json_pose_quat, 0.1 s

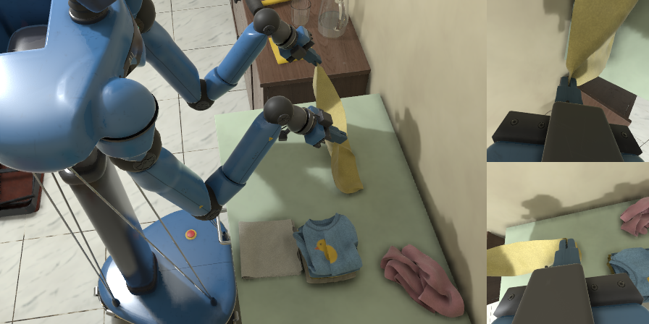R 578 -64 1080, 76 2 -65, 0 -100 -4, 2. L 578 239 1082, 67 0 -74, -74 0 -67, 2. Base. Camera 258 -890 2172, 4 58 -81, 99 -13 -5
{"right": {"position": [0.578, -0.064, 1.080], "rotation": [0.016, -0.907, 0.008, -0.420], "gripper": 0.002}, "left": {"position": [0.578, 0.239, 1.082], "rotation": [0.255, -0.660, 0.660, -0.253], "gripper": 0.002}, "base": [0.000, 0.000, 0.000]}

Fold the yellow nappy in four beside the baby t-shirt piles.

{"right": {"position": [0.548, -0.064, 1.058], "rotation": [0.016, -0.919, 0.008, -0.393], "gripper": 0.000}, "left": {"position": [0.548, 0.239, 1.061], "rotation": [0.233, -0.668, 0.668, -0.231], "gripper": 0.000}}
